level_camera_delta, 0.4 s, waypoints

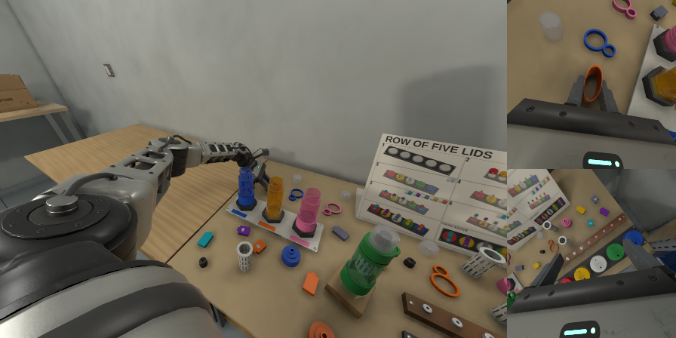R 551 167 -40, 41 87 29, 59 0 -81, 110. L 77 455 552, 69 71 -17, -25 0 -97, 26. Base. Head 44 33. Camera 1276, 0 55 83, 100 0 0

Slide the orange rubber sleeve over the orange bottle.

L501444499500499500474 B500500500
